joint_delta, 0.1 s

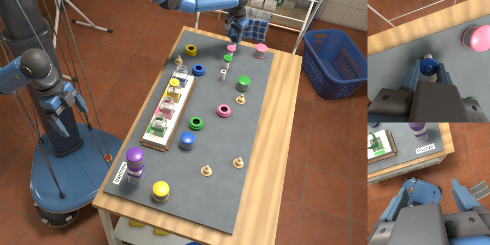R joints -29 -5 138 0 -114 0, 375 -54 1081, 28 16 -95, 48 -88 0, 94. L joints 73 41 45 -3 -78 23, 243 804 933, -2 15 -99, 99 10 0, 38. Torso joints 802. Base. Camera 1055 -232 1950, -44 42 -80, 62 78 7

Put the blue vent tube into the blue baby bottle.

R501499501500500499500 L500492545500463498495 B500500500
